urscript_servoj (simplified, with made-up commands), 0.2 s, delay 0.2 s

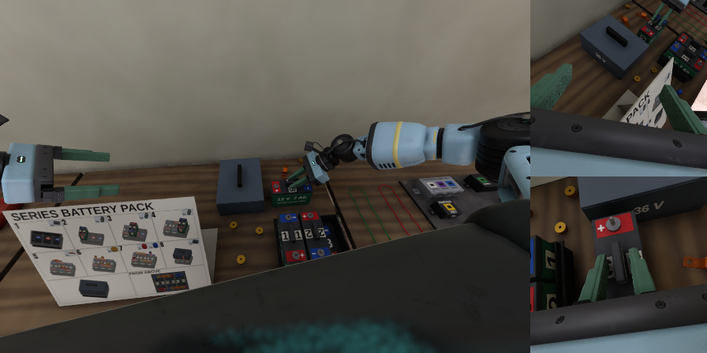R joints 104 50 -121 90 -34 36 -84, 500 -205 114, 9 70 -71, 99 -12 1, 27. L joints 48 68 -19 118 -74 64 -29, 446 259 334, 36 -74 -57, -90 -43 -1, 110. Torso joints 493. Base. Camera 122 -17 614, 64 -14 -75, -22 -98 0
right: servoj([1.8082, 0.8804, -2.1178, 1.5625, -0.5996, 0.6336, -1.4655])
right: rq_move(193)
left: servoj([0.8304, 1.1834, -0.3398, 2.0550, -1.2867, 1.1102, -0.5145])
left: rq_move(0)
set_torso([0.493])
set_base([0.000, 0.000, 0.0000])

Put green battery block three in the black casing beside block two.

right: servoj([1.8071, 0.8791, -2.1171, 1.5622, -0.5999, 0.6325, -1.4647])
right: rq_move(255)
set_base([0.000, 0.000, -0.0001])
